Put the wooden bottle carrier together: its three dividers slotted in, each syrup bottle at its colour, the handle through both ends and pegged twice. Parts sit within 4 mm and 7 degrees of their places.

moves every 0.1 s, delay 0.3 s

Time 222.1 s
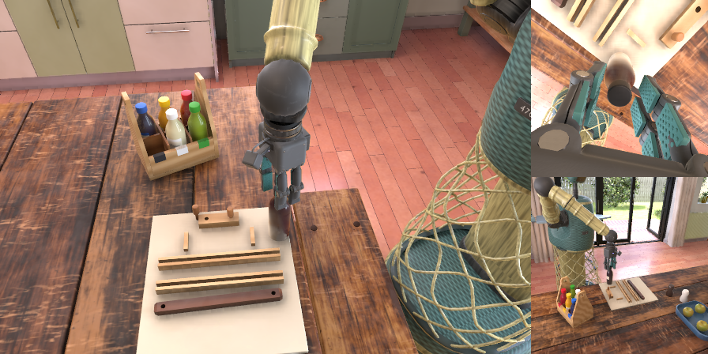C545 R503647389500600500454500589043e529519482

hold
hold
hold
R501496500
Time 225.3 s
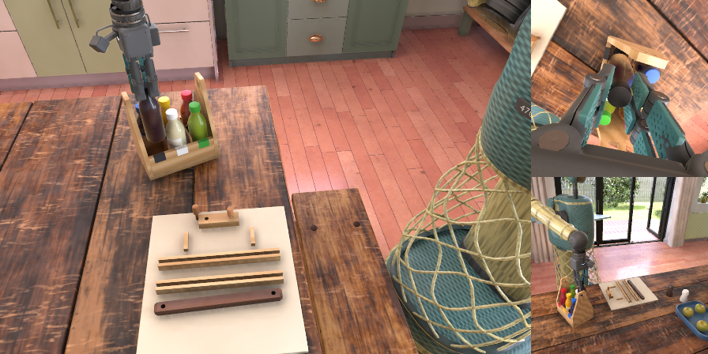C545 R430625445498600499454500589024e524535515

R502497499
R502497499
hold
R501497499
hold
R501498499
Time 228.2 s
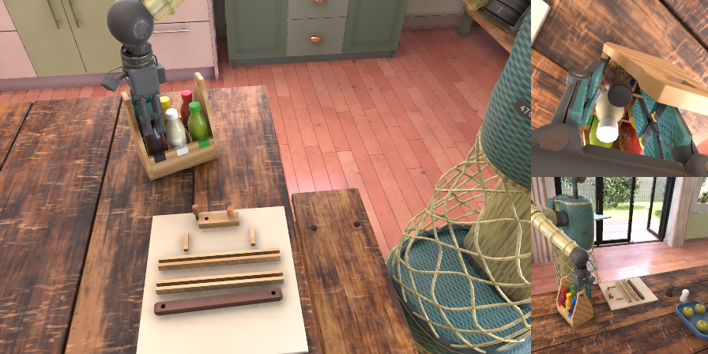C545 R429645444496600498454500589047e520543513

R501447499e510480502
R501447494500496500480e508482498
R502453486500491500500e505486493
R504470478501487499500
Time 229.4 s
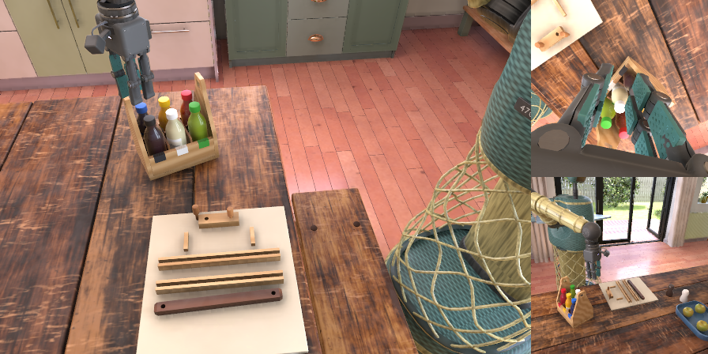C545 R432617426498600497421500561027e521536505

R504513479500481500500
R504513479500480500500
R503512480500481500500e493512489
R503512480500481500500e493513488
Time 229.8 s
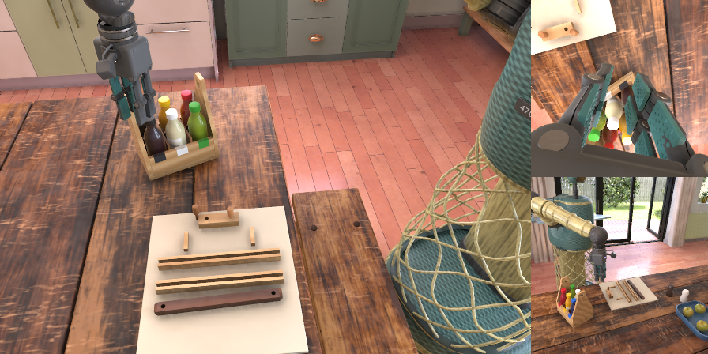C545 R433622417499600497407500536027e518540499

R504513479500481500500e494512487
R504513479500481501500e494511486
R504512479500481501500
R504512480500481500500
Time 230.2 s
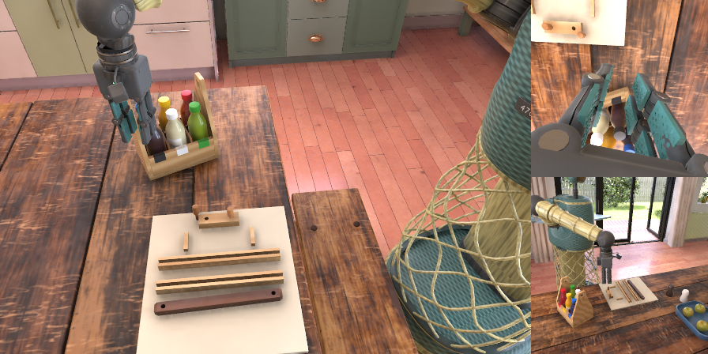C545 R434628409500600497400501508027e515545493

R504513480500481500500
R504513479500481500500
R503512479500481501500
R503512480500481501500e495513485
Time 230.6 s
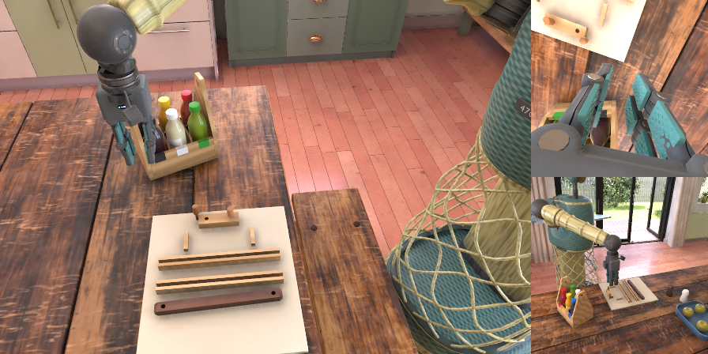C545 R436633400501600498402500479027e513550487

R504512479500480500500e496514485
R504513479500481500500e496513484
R503513480500481501500e497511484
R504512479500481501500e497512484
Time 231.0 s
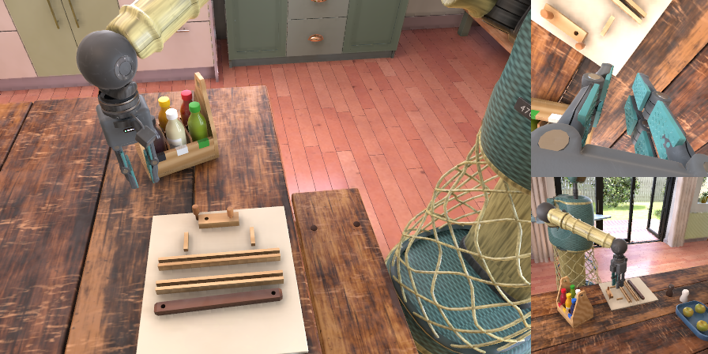C545 R437639391501600498412500452027e512555480

R504512479500481501500
R503512480500481501500
R504513479500480500500
R503513479500481500500
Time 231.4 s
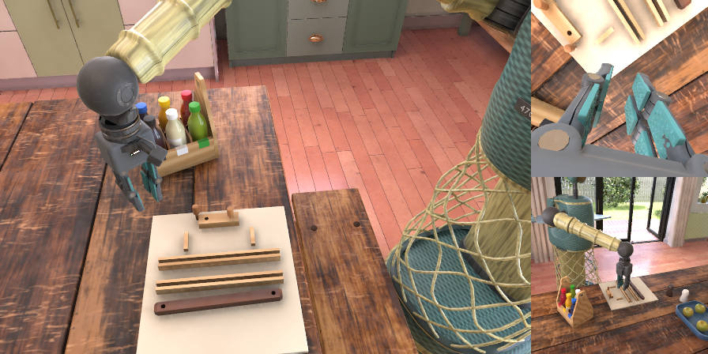C545 R438644382501600499429500429027e510560473

R503513479500481501500
R503513480500481501500
R503511480500481501500e500513483
R504513480500481501500e499516483
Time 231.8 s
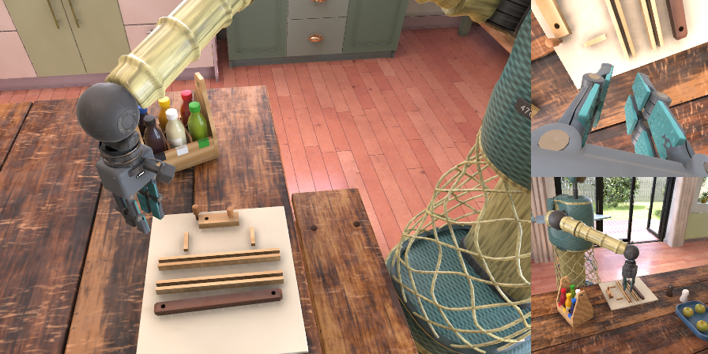C545 R439650373501600500453500412027e510565465

R504514479500481501500
R504515476500481500500
R504516472500481500500
R506519468500483501500
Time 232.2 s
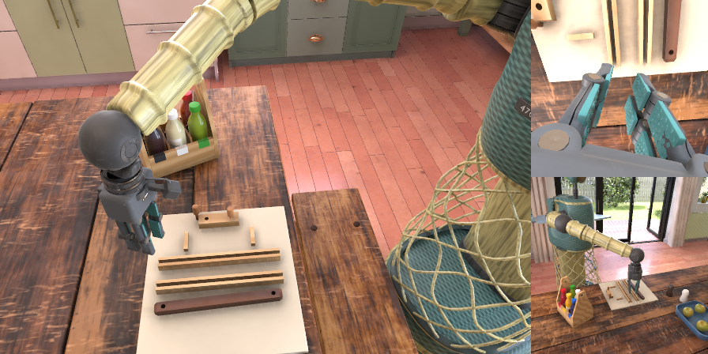C545 R440656364500600500480500402027e510571457

R506522465500486501500
R505520469500491501500
R504514478500496501500
R502507489e503509491
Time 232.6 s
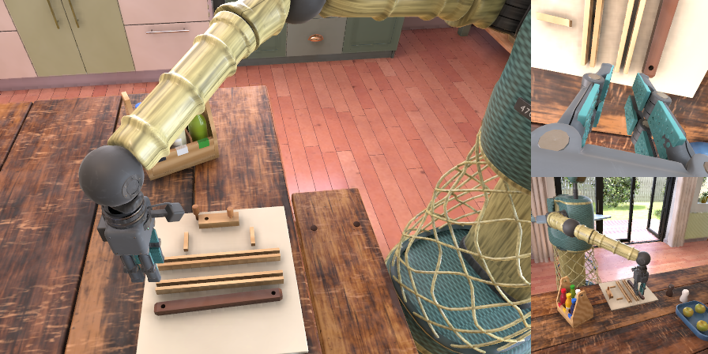C545 R442663352500600500506500400027e513579443

R501502497499500500500
R500500500
hold
hold
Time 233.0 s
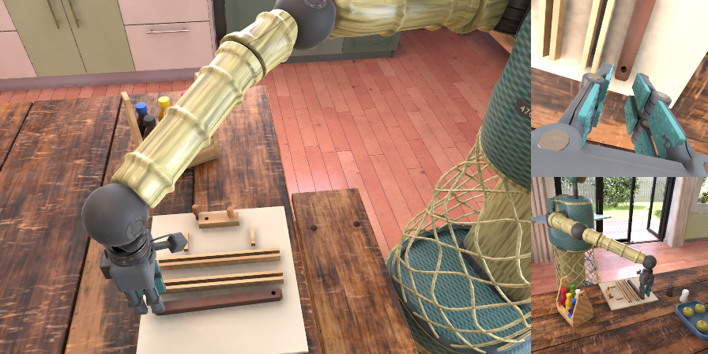C545 R444669344500600500512500401027e514584437

R500503500
R500508500
R501516500501500500500
R501520500
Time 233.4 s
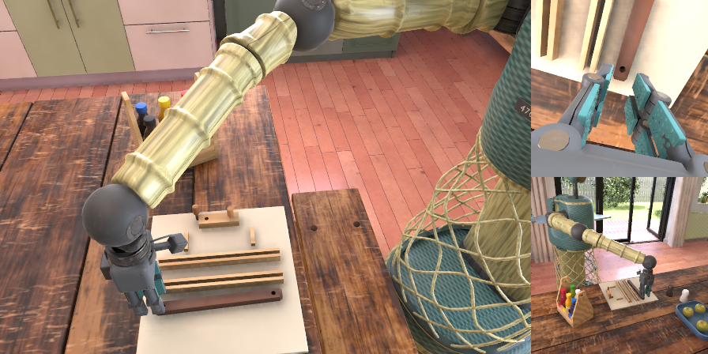C545 R444669344500600500512500401027e514584437

R501518499
R500511500
R500504500
R500501500
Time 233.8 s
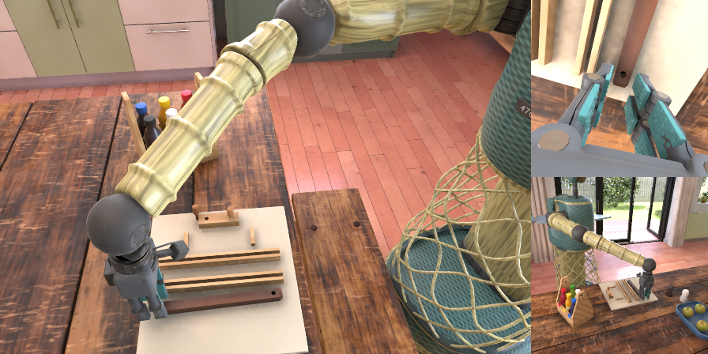C545 R444676344500600501512501401027e515588435

hold
R500500500500500500473
hold
hold
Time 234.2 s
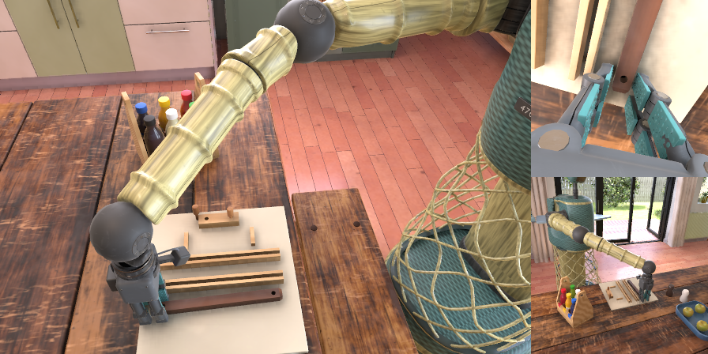C545 R444678344500600501512501401027e515589435

hold
hold
hold
R501499500
R501494500
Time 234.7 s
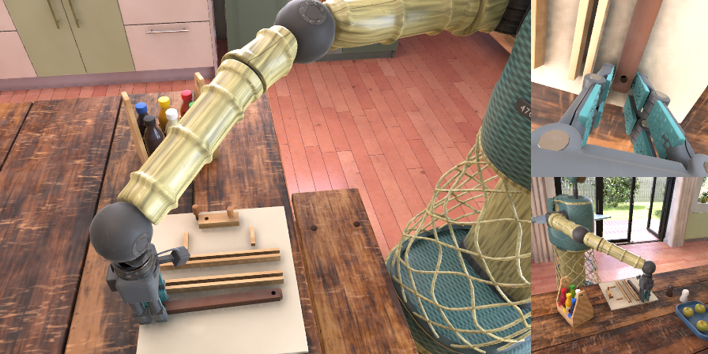C545 R444678344500600501512501401019e515589435

R501486501
R502473505500501500500e496485511
R505463511500503500500
R510460523500506500500
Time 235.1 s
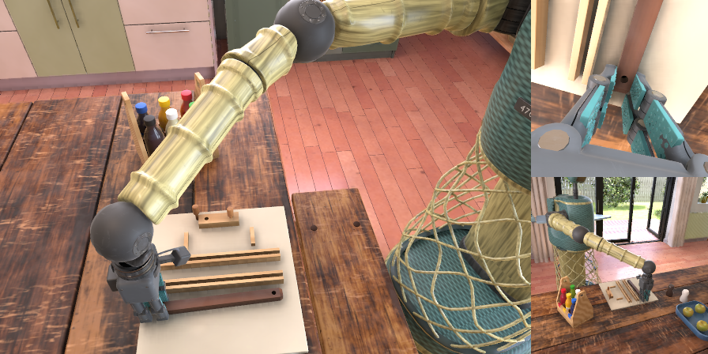C545 R444676344500600501512501401019e514587436

R516462533500510499500
R519468541500514499500
R519475543500517499500e495469553
R518482540500518498500
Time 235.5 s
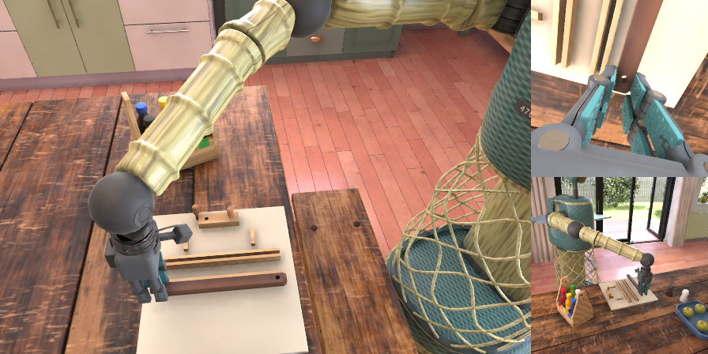C545 R447662351498600501506501400019e512572450

R517486536500519498500
R516488533500519499500
R516488533501519499500
R515489533501519499500e504483533
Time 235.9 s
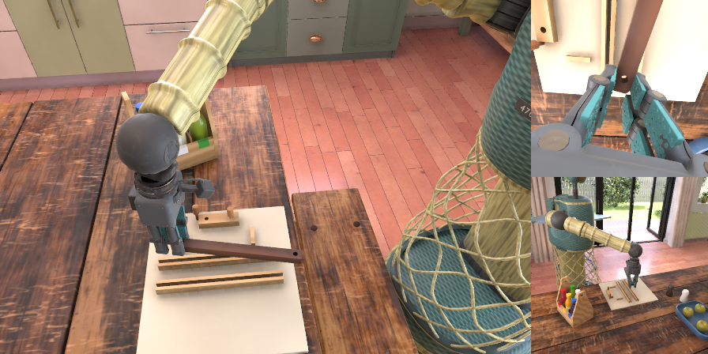C545 R455652368499600500481500402019e511560471

R514490533500519499500
R514490533500520499500
R515489533500520499500
R516489531500519499500
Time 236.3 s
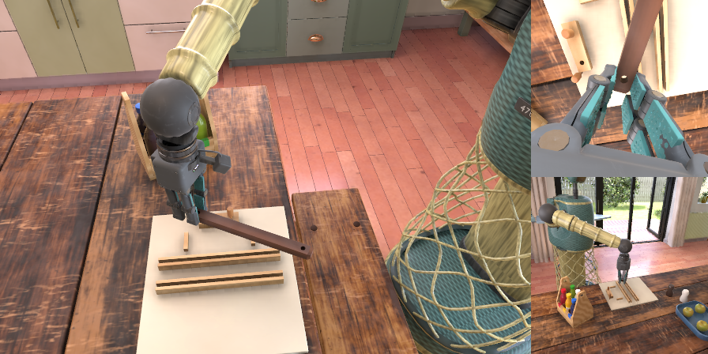C545 R462647382499600500454500411019e513551486

R515489532501518499500e509487532
R515489532501519499500
R514489532500519499500
R515488532500519500500
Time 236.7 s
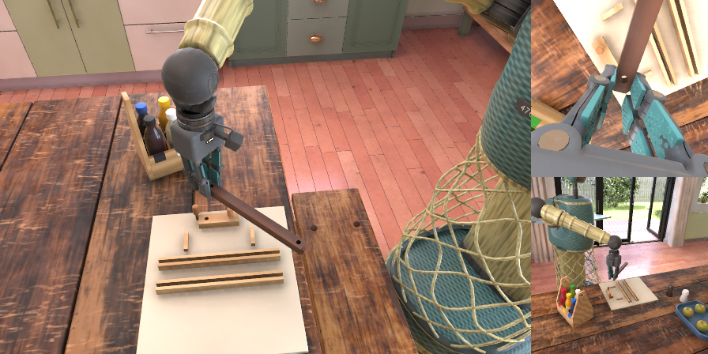C545 R467643394499600500433499426019e516545496

R515488533500519500500
R515489532500519499500e514490532
R515489532500519499500e514493532
R514489532501518499500e515492531
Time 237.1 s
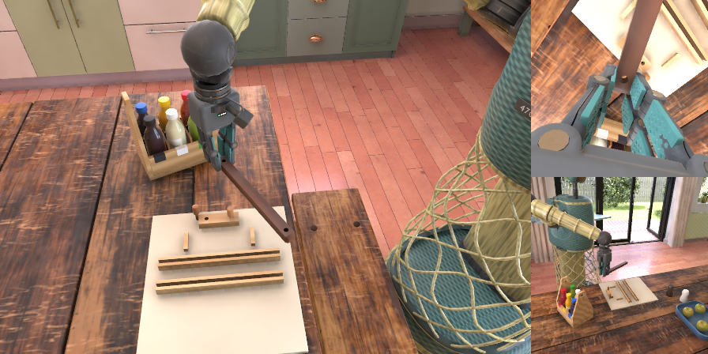C545 R475638409499600500413499450019e522537513

R515489532501519499500e516491530
R515489531500519500500e517492531
R515489532500519500500e519493533
R514488532500519499500e519494531
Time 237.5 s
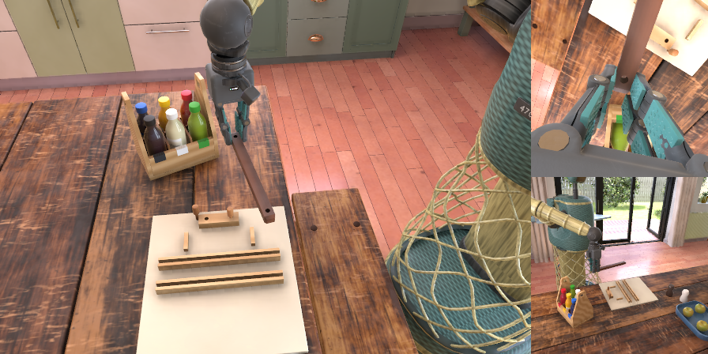C545 R481634423500600500403500476019e529534527

R514488532500519499500e520496531
R515489531501518500500e520497531
R515489532501518500500
R515488532500519499500
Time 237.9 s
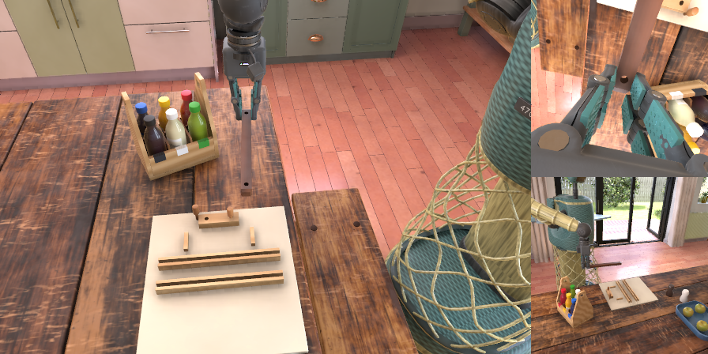C545 R487629437500600500400500505019e538531541

R515488532500519499500
R515488532500519500500
R515488532501519500500e524507532
R515489532501519500500
